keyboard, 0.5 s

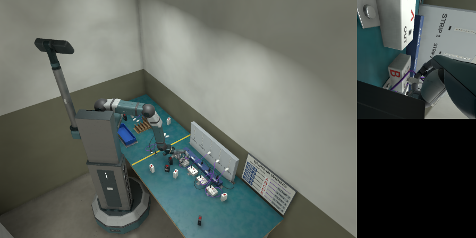R 86 1569 1324, 55 55 -64, 80 -10 60, 4, tips 18 33 107, 19 58 110, 6 45 62. Base. Camera 1617, 1 65 76, 100 -1 0

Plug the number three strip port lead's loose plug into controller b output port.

> a2 f8 x4 thumb 1 9 -8 index 3 -8 -8 middle 0 0 1
